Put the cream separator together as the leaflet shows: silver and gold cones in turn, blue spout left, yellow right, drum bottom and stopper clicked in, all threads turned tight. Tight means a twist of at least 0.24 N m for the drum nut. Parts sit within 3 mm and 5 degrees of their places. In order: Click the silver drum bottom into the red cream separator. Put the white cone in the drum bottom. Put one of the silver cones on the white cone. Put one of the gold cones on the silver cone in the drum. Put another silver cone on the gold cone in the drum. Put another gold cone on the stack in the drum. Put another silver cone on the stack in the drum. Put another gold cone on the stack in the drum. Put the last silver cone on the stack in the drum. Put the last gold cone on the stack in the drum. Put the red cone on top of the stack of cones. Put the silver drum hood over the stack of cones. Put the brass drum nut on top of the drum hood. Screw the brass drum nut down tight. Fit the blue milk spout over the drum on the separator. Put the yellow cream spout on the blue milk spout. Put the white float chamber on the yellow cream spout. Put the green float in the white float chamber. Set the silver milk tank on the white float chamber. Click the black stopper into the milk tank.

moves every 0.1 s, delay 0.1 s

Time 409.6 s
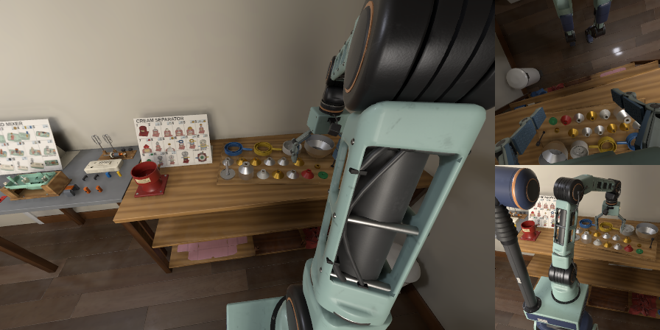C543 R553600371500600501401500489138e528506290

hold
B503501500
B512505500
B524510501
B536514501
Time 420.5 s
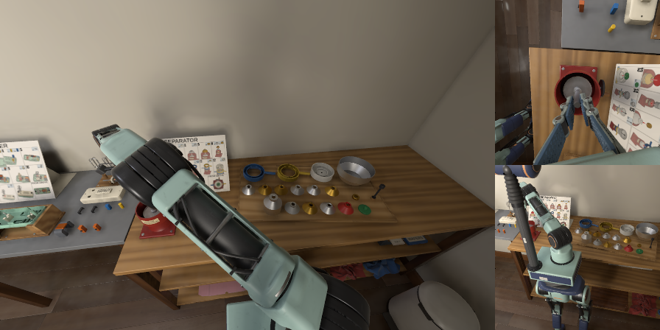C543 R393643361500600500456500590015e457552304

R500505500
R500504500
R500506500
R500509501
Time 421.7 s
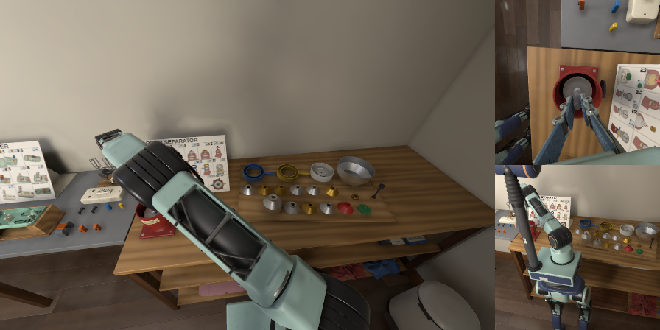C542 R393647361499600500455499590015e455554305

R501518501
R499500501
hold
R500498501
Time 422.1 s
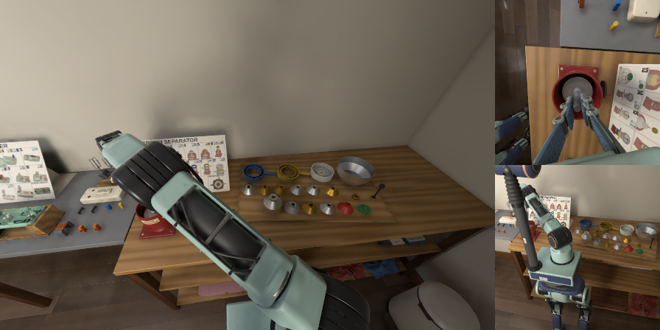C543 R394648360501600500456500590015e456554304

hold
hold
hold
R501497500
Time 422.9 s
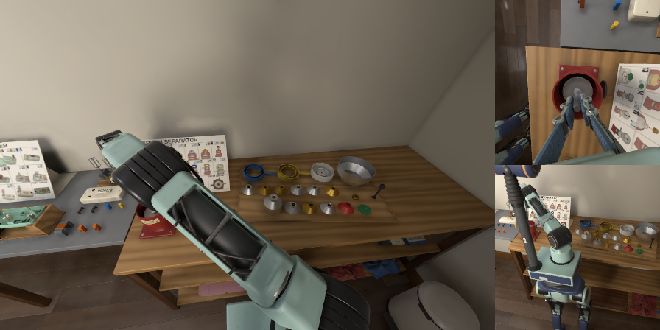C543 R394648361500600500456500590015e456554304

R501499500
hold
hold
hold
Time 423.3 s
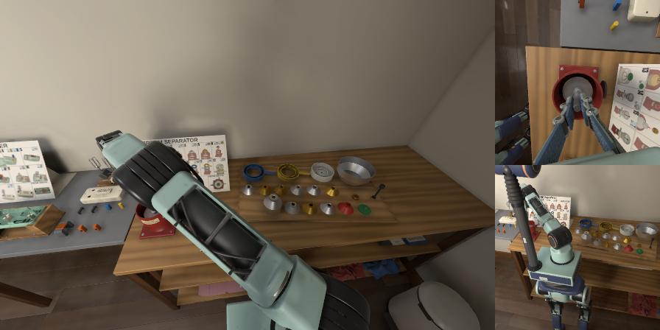C543 R394648361500600500456500590015e456554304

R500499500
hold
hold
hold
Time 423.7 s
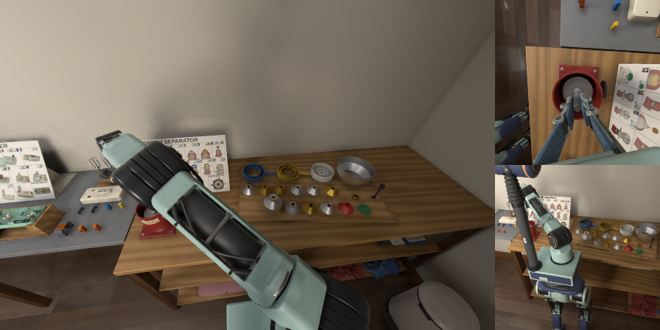C543 R393648361500600500456500590015e456554304

R500500500500500500521
hold
hold
hold
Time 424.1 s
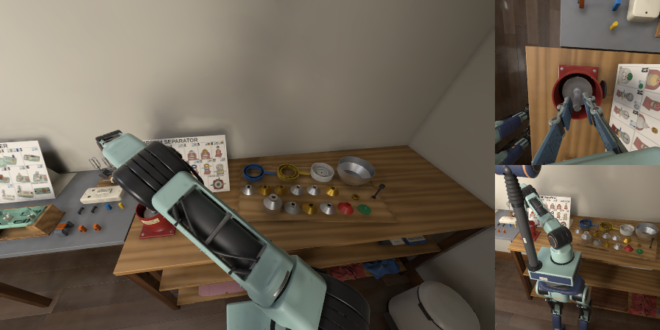C543 R393648361500600500456500590036e456554304

hold
hold
R502486500
R505472501500501500500
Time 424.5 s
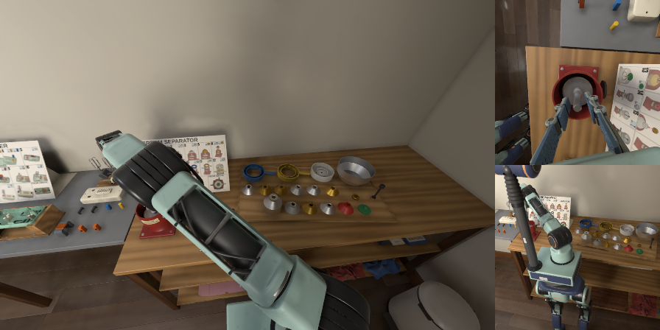C543 R394646361500600500456500590036e457553304

R515461502500502502500
R527461503499503503504
R541470504498505504500
R550485505497507505500
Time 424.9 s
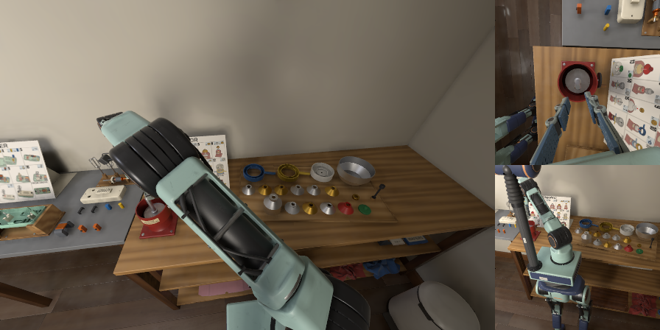C543 R405630362496600499460499592040e466537301

R554498505497508505500
R555505506497508505500
R554509505497507506500
R554509506498507506500
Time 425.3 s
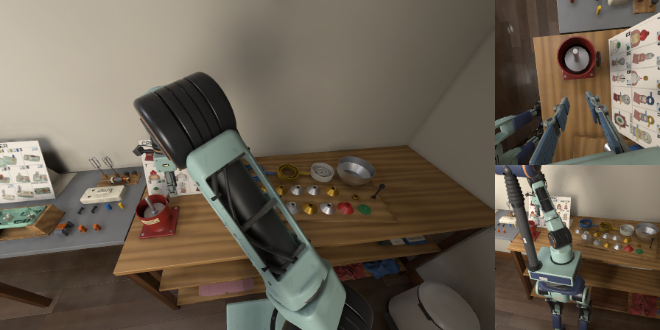C543 R428632365486599496471499596040e481524301

R555508506498507505500
R555509506498507505500
R554509506499507505500
R555509506499508506500
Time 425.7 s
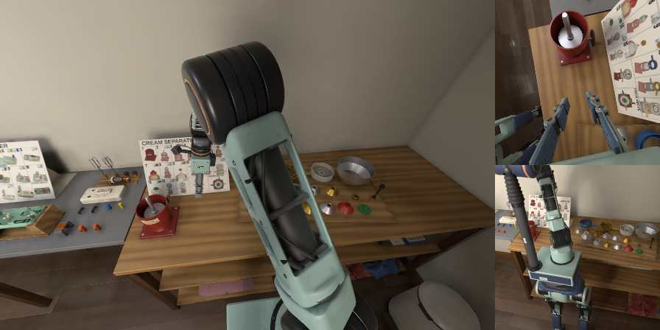C543 R452636368477597496482499598040e494518303

R554508506499507506500
R555509507499507506500
R554509507499507506500
R555509506499508505500
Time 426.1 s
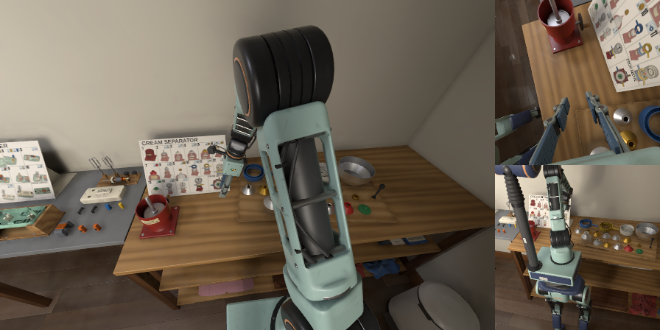C543 R476639371467594498493499600040e507516306

R554509506499508505500
R554509506500507506500
R554509506500507506500
R554509507500507506500
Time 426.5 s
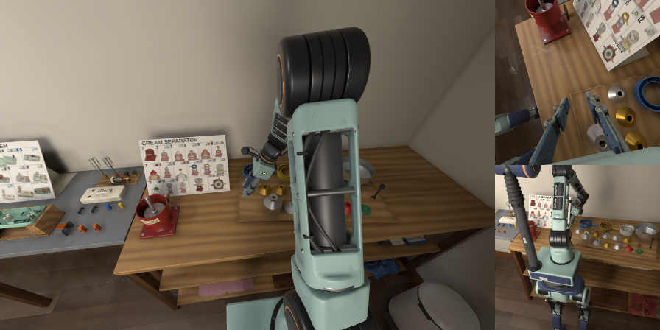C543 R500643373458591502504500600040e519517311

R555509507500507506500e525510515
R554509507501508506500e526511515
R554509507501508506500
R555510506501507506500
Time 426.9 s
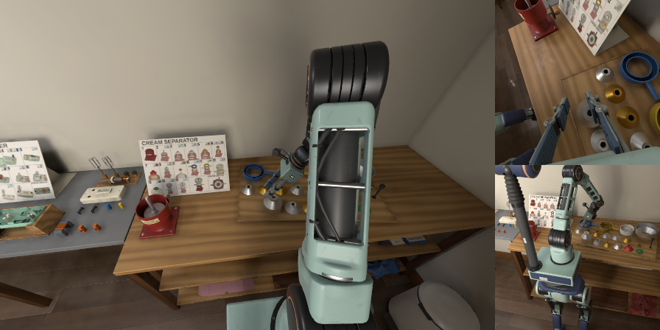C543 R524647377450586508515500599040e531522318

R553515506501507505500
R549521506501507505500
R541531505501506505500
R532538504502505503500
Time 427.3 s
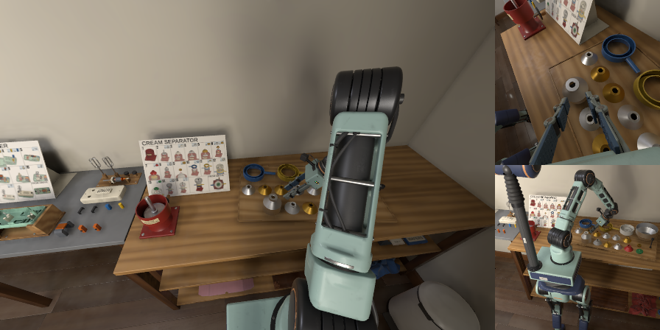C543 R545657379444582514525501597040e546533326

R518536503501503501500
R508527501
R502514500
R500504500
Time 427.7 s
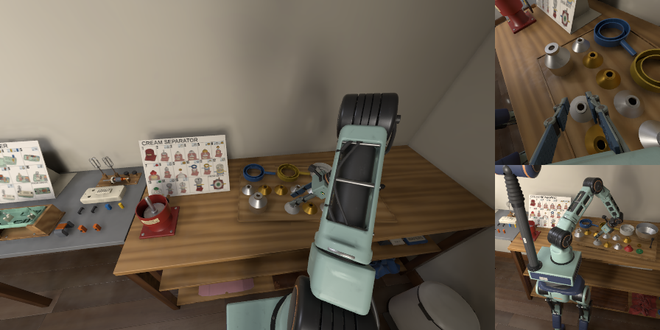C543 R550669380443581516527500596040e553542331

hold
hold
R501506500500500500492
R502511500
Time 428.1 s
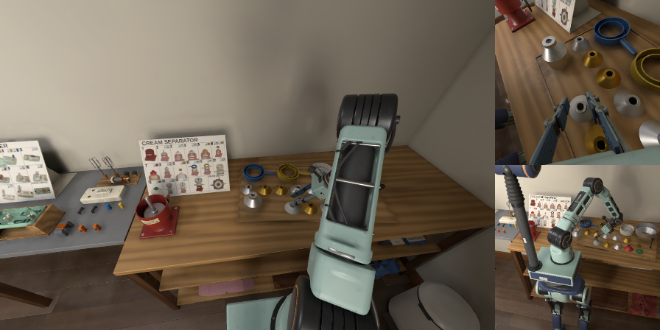C543 R550669380444581516527500596039e553542332

R502513500
R501510500
R500508499
R500506500
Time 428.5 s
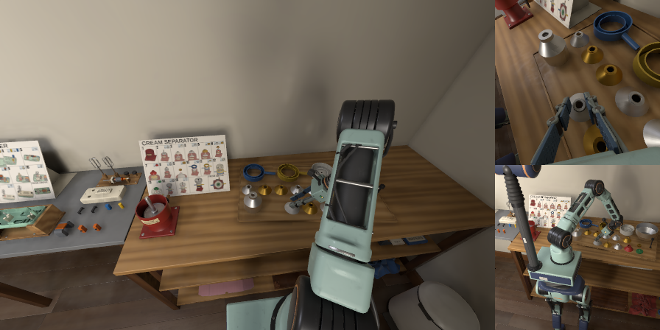C543 R551674380443581516527500596032e554546333

hold
hold
R500500500500500500491
hold
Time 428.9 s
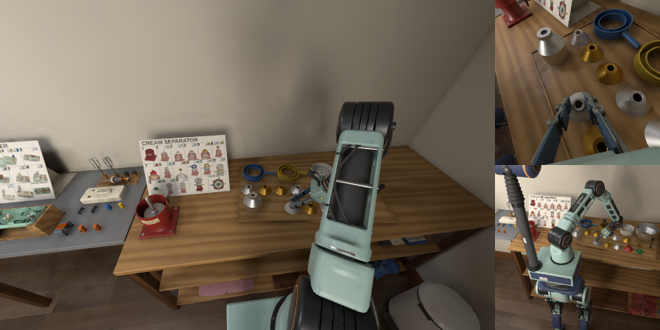C543 R551675380444581516527500596030e555546333

hold
R500501500500500500493
hold
hold
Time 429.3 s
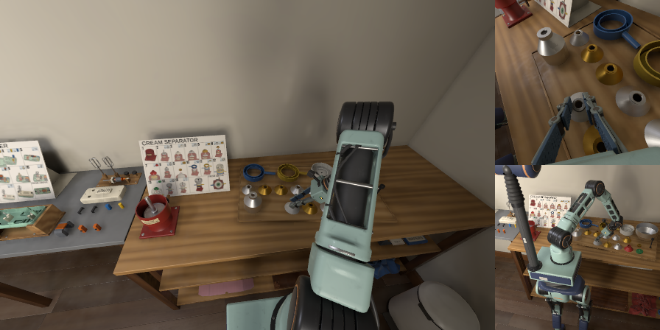C543 R551675380443581516527500596027e555546333

R500488500
R498474499
R494460499
R488452499
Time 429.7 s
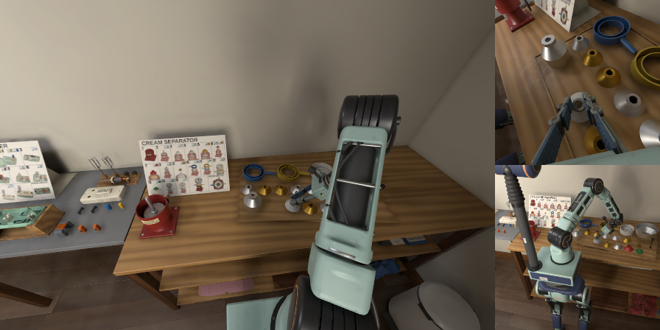C543 R550665380444581516527500596027e552539329

R479451498
R471454496
R463461496
R456469495
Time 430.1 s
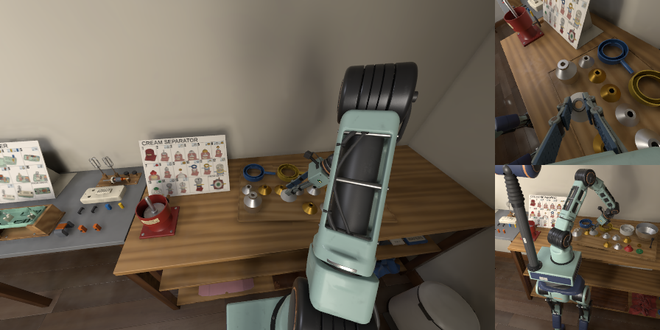C543 R538645378444581516527500596027e542524319

R450477494
R448484494
R446489494e476486484
R446491494e477489485
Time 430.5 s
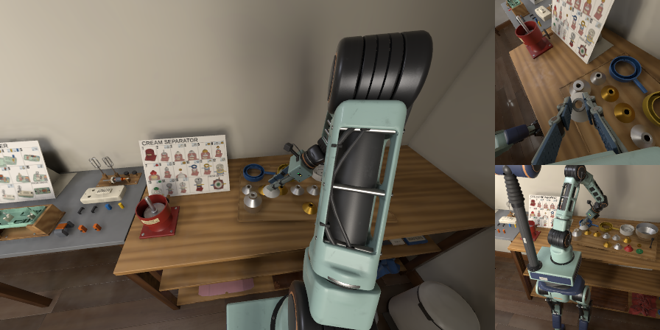C543 R515637376444581516527500596027e531516310

R445492493
R446492493
R445493493
R446493494
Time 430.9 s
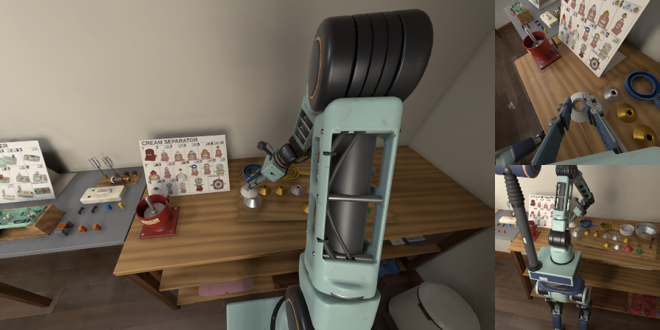C543 R491634372444581516527500596027e523512303

R446492494
R446492494
R446492494
R446492494
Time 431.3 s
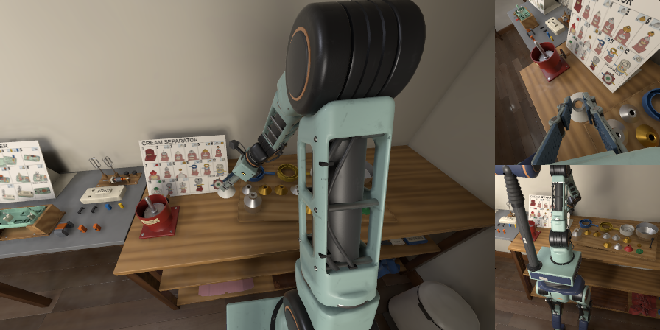C543 R467631370443581516527500596027e516510299

R446492494
R445492494
R446493494
R446493494
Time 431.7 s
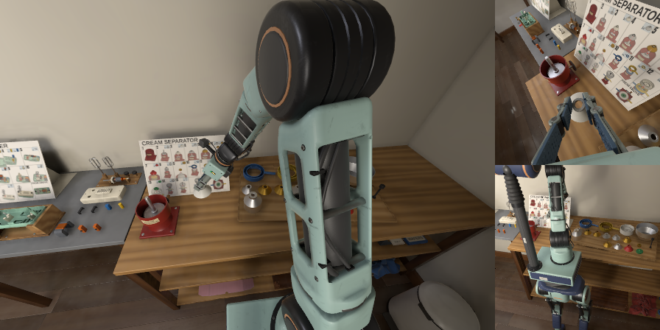C543 R444627367443581516527500596027e509511297

R445492493
R446492494
R446493494
R445495494
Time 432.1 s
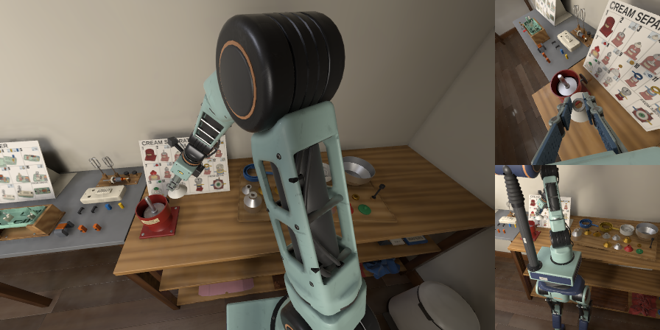C543 R420624364443581515527500596027e499513297

R446499494
R449503494
R461508496
R477511498
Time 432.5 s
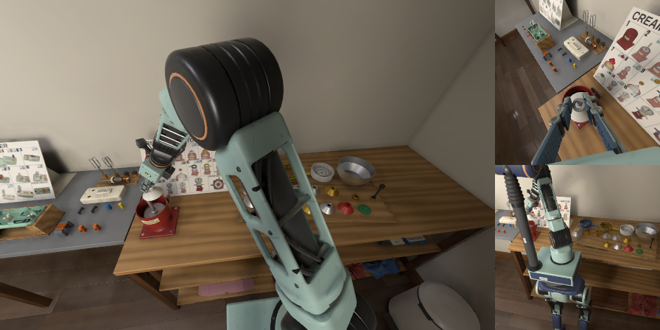C543 R399626361444581515527500596027e487519297

R491508500
hold
R501500500
hold
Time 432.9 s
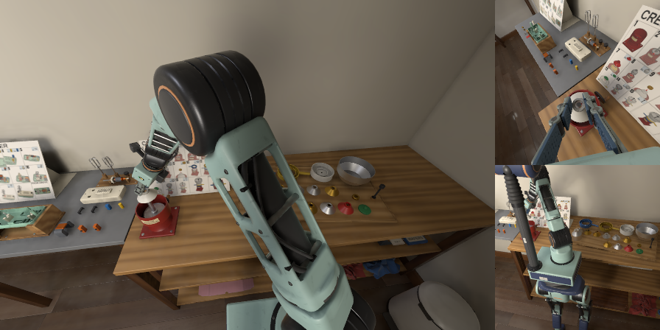C543 R396628361443581516527500596027e485520298

R499501500
R497508500
R494517499
R495520499
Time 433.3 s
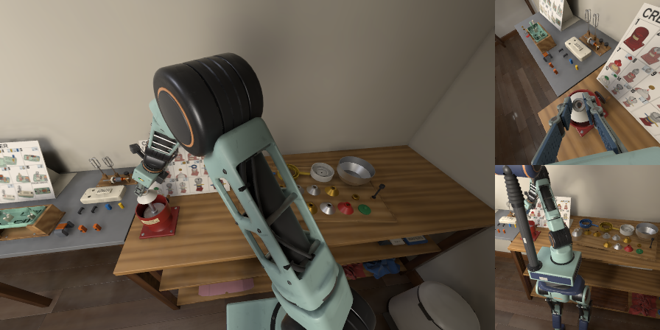C543 R395631361443581516527500596027e484522300

R498518500
R500515500
R500516500
R500521500
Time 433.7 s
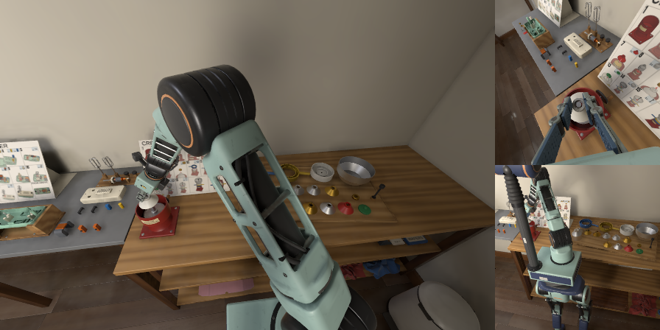C543 R394639361443581516527500596027e483525304

R500527500
R500530500
R500529500
R500523500
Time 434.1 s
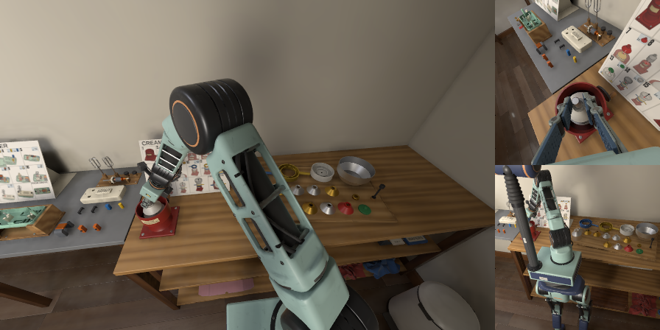C543 R394651361443581516527500596027e483532313

R500515500
R501507500
hold
hold
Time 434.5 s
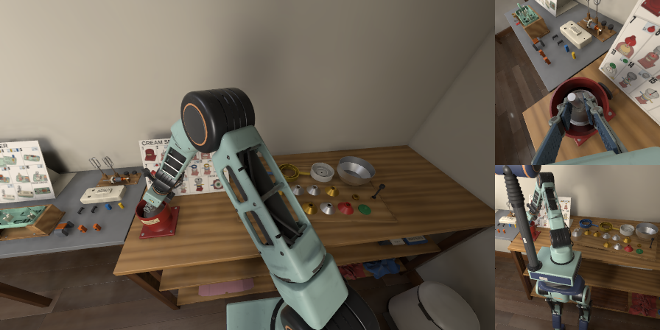C543 R394655361443581516527500596027e484534316

hold
R500500500500500500513
hold
hold
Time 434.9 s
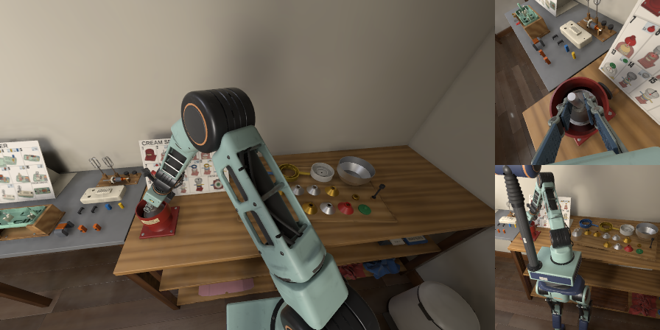C543 R394655361443581516527500596038e484534316

hold
hold
hold
R500488500
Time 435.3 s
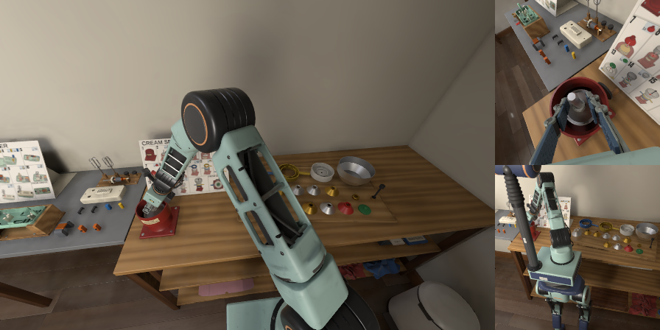C543 R394655361443581516527500596040e484534316

R500475500
R502461500
R506454503
R518455509
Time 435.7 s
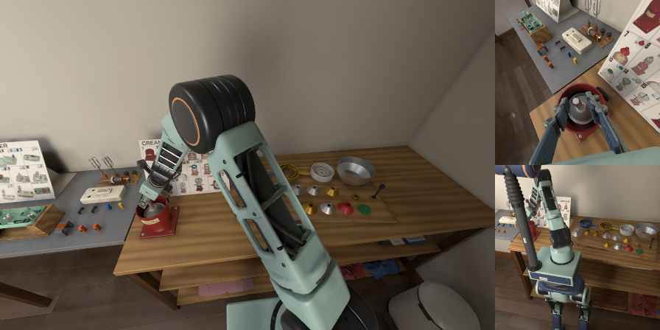C543 R395640361443580516527500596040e484525306

R530465514500500499500
R541484519
R546502522
R547514523
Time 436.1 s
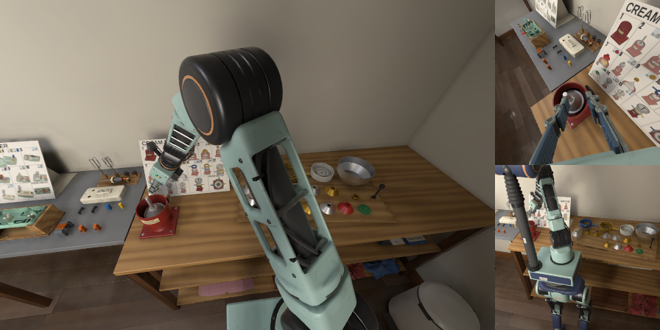C543 R411631369443581516527500596040e493519304

R547518522
R546519520
R546519521e518506518
R547519522e517508518
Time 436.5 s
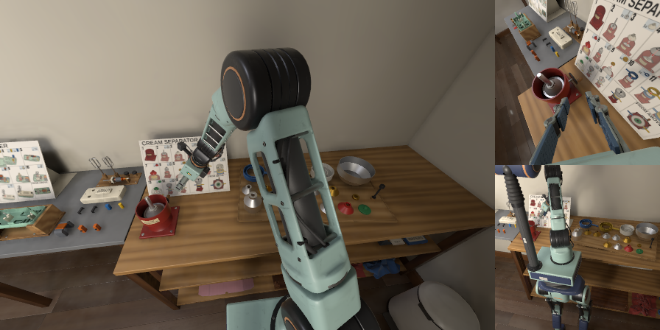C543 R432639379443581516527500596040e502521312

R547519521e518509519
R547519521e519510519
R546519521e519512519
R546519521500500500500e519514519
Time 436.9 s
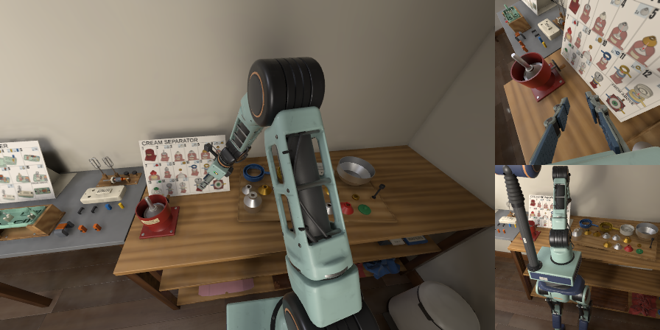C543 R452648388443581516527500596040e510526321

R547519522
R546519522
R547519522
R546519521
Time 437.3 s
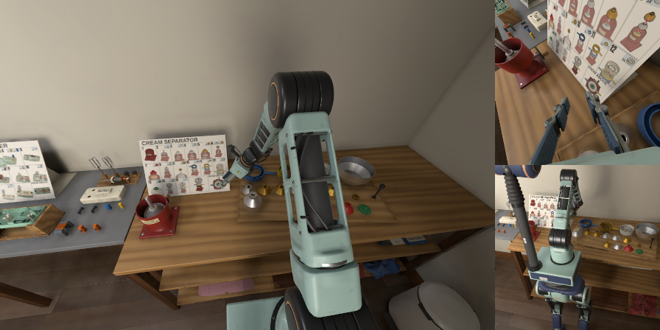C543 R472656397443581516527500596040e519533329

R547520521
R545522521
R541523519
R529522514
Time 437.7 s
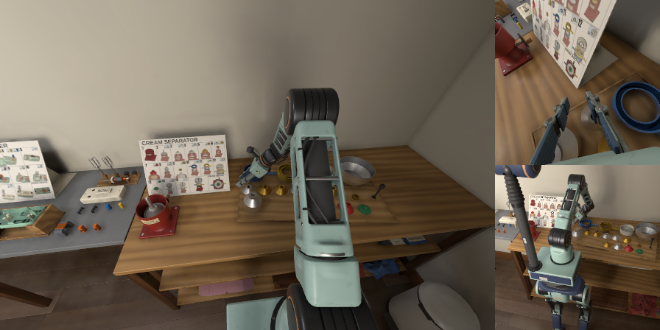C543 R491665406443581515527500596040e528543337

R518519508
R508512503
hold
hold
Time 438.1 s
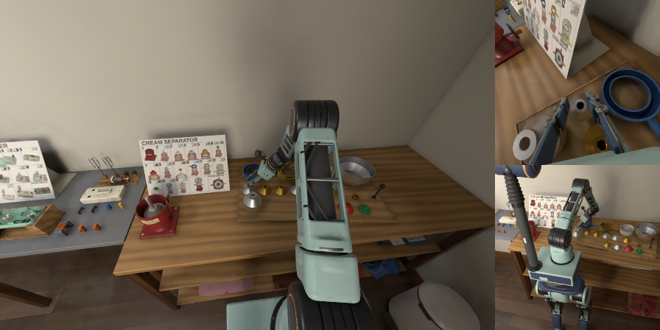C543 R497671408443581516527500596040e530548340

R499499500
hold
hold
R500505500500500500492
